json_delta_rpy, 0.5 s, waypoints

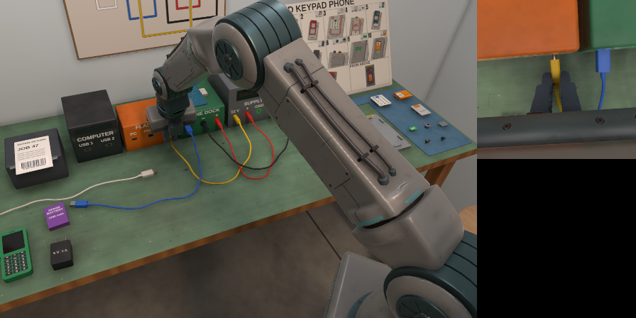R 653 -346 49, 23 -22 -95, -69 -73 0, 10. Base. Camera 217 328 718, 25 -69 -68, -92 -39 5

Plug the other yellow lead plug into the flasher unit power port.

{"arm": {"position": {"x": 10.9, "y": -10.6, "z": 0.0}, "rotation": {"roll": -0.3, "pitch": -0.5, "yaw": 0.1}, "grip": 0.00}, "base": {"forward": 0.1, "left": 0.0, "turn_left": 0.0}}
